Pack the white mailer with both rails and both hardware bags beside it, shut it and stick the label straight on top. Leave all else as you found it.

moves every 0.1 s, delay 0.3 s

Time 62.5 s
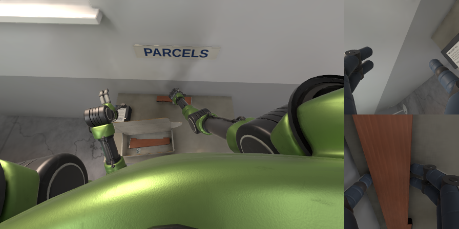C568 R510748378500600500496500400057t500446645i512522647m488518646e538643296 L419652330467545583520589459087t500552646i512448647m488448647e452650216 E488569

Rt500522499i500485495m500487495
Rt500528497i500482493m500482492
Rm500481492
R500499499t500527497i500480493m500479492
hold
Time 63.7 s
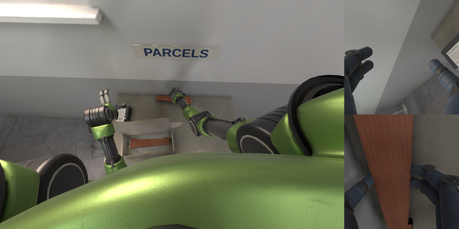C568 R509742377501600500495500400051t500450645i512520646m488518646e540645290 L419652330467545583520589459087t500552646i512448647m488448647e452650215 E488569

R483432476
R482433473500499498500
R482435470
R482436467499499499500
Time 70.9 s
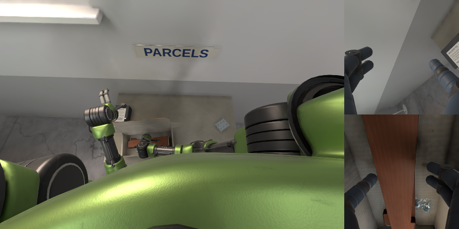C568 R461741285501600501513501401076t500453645i512546647m488546647e543652259 L419652330467545583520589459087t500552646i512448647m488448647e452650216 E488569

R545455494500524501500
R558464496501529501500
R561472498501529501500
R545483499501521500500
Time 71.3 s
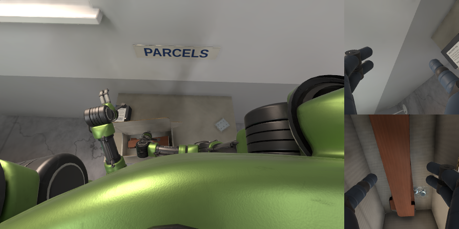C568 R467725285499600500500500400076t500453645i512546647m488546647e553652258 L419652330467545583520589459087t500552646i512448647m488448647e452650216 E488569

R525492500
hold
hold
R500500499500501500500
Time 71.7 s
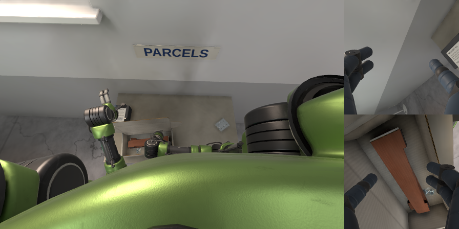C568 R484716284498600502471501404076t500453645i512546647m488546647e565652257 L419652330467545583520589459087t500552646i512448647m488448647e452650216 E488569

hold
hold
hold
Rt500498500i500502500m500502500
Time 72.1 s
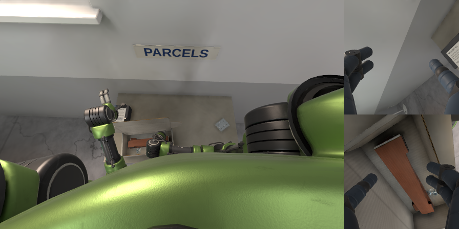C568 R485716284498600502469501405076t500453645i512546647m488546647e566652257 L419652330467545583520589459087t500552646i512448647m488448647e452650216 E488569

Rt500492502i500509502m500509502
Rt500483502i500513502m500514502
Rt500478500i500523500m500523500
Rt500480498i500516499m500516499
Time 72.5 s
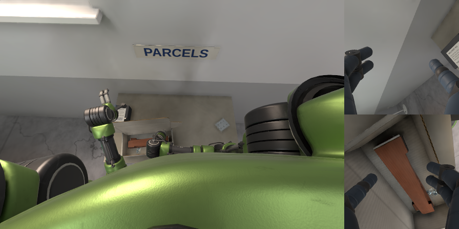C568 R485716284498600502469501405077t500452645i512547647m488547647e566652257 L419652330467545583520589459087t500552646i512448647m488448647e452650216 E488569

Ri500514498m500514498
Rt500494499i500507499
hold
hold
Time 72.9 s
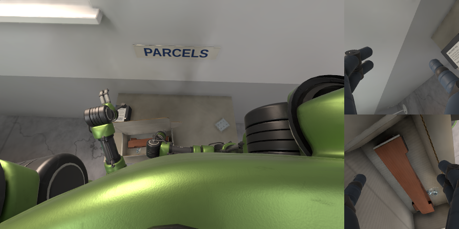C568 R485716284498600502469501405122t500429646i512568648m488568648e566652257 L419652330467545583520589459087t500552646i512448647m488448647e452650216 E488569

R522495502500510500500t500510500i500491500m500491500
R544490506500521499500t500512500i500488500m500488500
R563488510501529499500t500512500m500489500
R568489513501532498500t500511499i500490499m500490499
